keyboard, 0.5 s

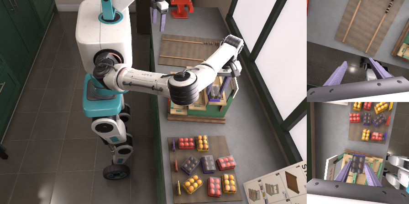R 308 761 660, 0 100 -1, -100 0 -2, 50. L 57 787 1208, 0 100 1, 46 1 -89, 86. Base. Camera 1816, 3 79 61, 100 -4 0

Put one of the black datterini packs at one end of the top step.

R> d10 f3 w120 e2 x2
